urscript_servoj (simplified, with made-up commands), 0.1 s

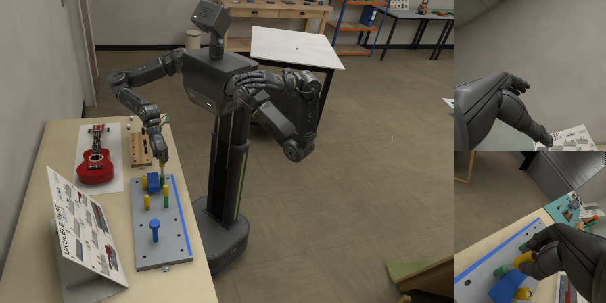R joints 71 28 -89 116 62 -55 17, 394 60 1002, -1 0 -100, 27 96 0, 15, tips 13 24 104, 20 50 105, 5 53 105, -9 36 47, -18 35 42. L joints -1 63 74 120 115 -74 19, 312 383 1432, 56 -64 -53, -66 4 -75, 81, tips 13 10 103, 18 -89 104, 3 -90 105, -11 -90 102, -24 -88 86. Torso joints 821. Base. Camera 1039 948 1844, -62 -52 -58, -69 72 9
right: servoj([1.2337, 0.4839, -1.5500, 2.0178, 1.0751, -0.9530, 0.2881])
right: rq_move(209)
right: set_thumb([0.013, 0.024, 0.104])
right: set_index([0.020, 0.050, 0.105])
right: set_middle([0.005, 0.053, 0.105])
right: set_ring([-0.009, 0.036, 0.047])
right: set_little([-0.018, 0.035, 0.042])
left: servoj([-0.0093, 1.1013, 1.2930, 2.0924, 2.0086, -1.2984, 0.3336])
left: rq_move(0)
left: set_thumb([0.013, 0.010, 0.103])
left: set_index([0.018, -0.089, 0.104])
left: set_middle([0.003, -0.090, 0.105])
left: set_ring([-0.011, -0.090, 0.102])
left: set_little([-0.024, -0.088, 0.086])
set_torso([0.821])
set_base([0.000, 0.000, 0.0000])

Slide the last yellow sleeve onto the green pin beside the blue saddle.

right: servoj([1.2215, 0.4852, -1.5568, 2.0103, 1.0658, -0.9429, 0.2818])
right: rq_move(253)
right: set_thumb([0.014, 0.037, 0.100])
right: set_index([0.019, 0.043, 0.103])
right: set_middle([0.005, 0.046, 0.102])
right: set_ring([-0.009, 0.037, 0.047])
